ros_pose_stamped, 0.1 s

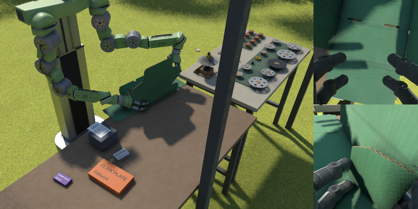R 521 106 813, 49 79 -36, 87 -49 12, 40, tips 19 -28 146, 18 28 147, -18 27 146, -18 -28 146. L 487 422 851, 8 -42 -90, -100 -4 -7, 57, tips 19 38 146, 18 -36 146, -18 -34 146, -18 34 146. Base. Camera 1527 -985 2002, -49 60 -63, 77 64 1
right_pose: {position: {x: 0.5212, y: 0.1058, z: 0.8126}, orientation: {x: -0.694, y: -0.444, z: -0.511, w: 0.244}}
right_gripper: {position: 0.0395}
right_thumb: {thumb_x: 0.0186, thumb_y: -0.0278, thumb_z: 0.1464}
right_index: {index_x: 0.0184, index_y: 0.0277, index_z: 0.1467}
right_middle: {middle_x: -0.0184, middle_y: 0.0270, middle_z: 0.1462}
right_ring: {ring_x: -0.0184, ring_y: -0.0281, ring_z: 0.1465}
left_pose: {position: {x: 0.4871, y: 0.4225, z: 0.8508}, orientation: {x: 0.699, y: -0.680, z: 0.181, w: 0.128}}
left_gripper: {position: 0.0575}
left_thumb: {thumb_x: 0.0185, thumb_y: 0.0379, thumb_z: 0.1465}
left_index: {index_x: 0.0184, index_y: -0.0356, index_z: 0.1464}
left_middle: {middle_x: -0.0184, middle_y: -0.0341, middle_z: 0.1462}
left_ring: {ring_x: -0.0184, ring_y: 0.0342, ring_z: 0.1462}
base: {forward: 0.0000, left: 0.0000, turn_left: 0.000}

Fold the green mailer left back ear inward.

right_pose: {position: {x: 0.5174, y: 0.1053, z: 0.7949}, orientation: {x: -0.699, y: -0.455, z: -0.499, w: 0.234}}
right_gripper: {position: 0.0363}
right_thumb: {thumb_x: 0.0187, thumb_y: -0.0277, thumb_z: 0.1464}
right_index: {index_x: 0.0184, index_y: 0.0249, index_z: 0.1463}
right_middle: {middle_x: -0.0184, middle_y: 0.0274, middle_z: 0.1463}
right_ring: {ring_x: -0.0184, ring_y: -0.0389, ring_z: 0.1484}
left_pose: {position: {x: 0.5236, y: 0.4193, z: 0.8445}, orientation: {x: 0.780, y: -0.575, z: 0.193, w: 0.153}}
left_gripper: {position: 0.0506}
left_thumb: {thumb_x: 0.0185, thumb_y: 0.0315, thumb_z: 0.1454}
left_index: {index_x: 0.0184, index_y: -0.0269, index_z: 0.1450}
left_middle: {middle_x: -0.0184, middle_y: -0.0255, middle_z: 0.1448}
left_ring: {ring_x: -0.0184, ring_y: 0.0256, ring_z: 0.1448}
base: {forward: 0.0000, left: 0.0001, turn_left: 0.000}
